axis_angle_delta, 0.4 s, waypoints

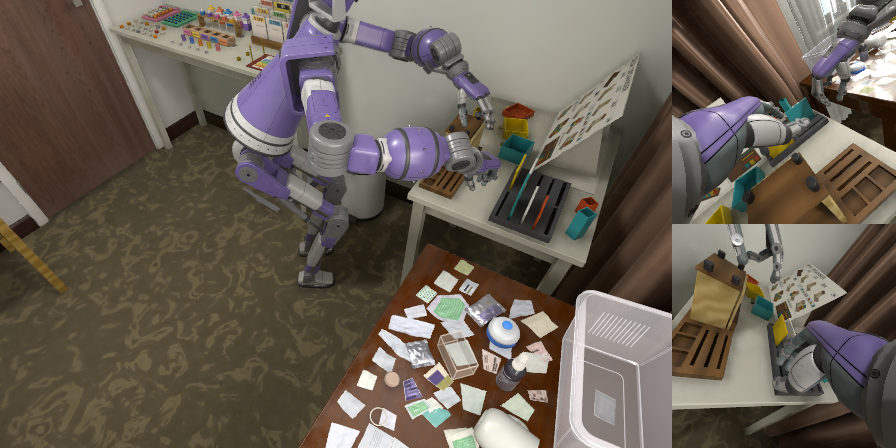R 500 -398 873, 15 9 -98, 85 49 18, 18, tips 15 30 124, 24 63 125, 6 63 126, -10 40 66. L 521 -198 936, 9 -25 -96, -63 74 -25, 36, tips 62 -60 110, 27 -113 120, 7 -108 129, -12 -51 104. Base. Camera 108 -1185 1590, 0 68 -74, 100 -4 -3

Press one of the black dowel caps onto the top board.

right gripper: 1.8; thumb: 0.0 -0.1 -0.1; index: 0.0 0.0 0.0; middle: 0.0 0.0 -0.1; ring: 0.0 0.0 0.0
left gripper: 2.8; thumb: -0.4 -4.2 -3.3; index: -0.2 -2.6 -1.8; middle: -0.3 -4.2 -2.3; ring: -0.4 -8.8 0.0
base: 0.0 0.0 0.0
